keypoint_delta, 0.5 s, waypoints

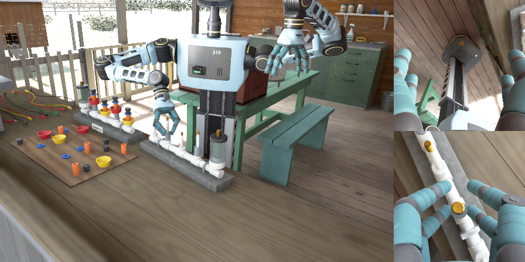R -100 471 1070, 21 76 -62, -95 1 -32, 18, tips 18 -17 131, 19 17 131, -19 17 131, -19 -18 131. L 311 211 1018, 0 100 0, -93 0 -38, 112, tips 19 66 131, 19 -66 131, -19 -66 131, -19 66 131. Base. Camera 1465, 1 40 92, 100 -3 0

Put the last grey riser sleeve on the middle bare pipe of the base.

R500502500561499520439500479t500465499i500536499m500541498r500461498 L500500500 B500500500
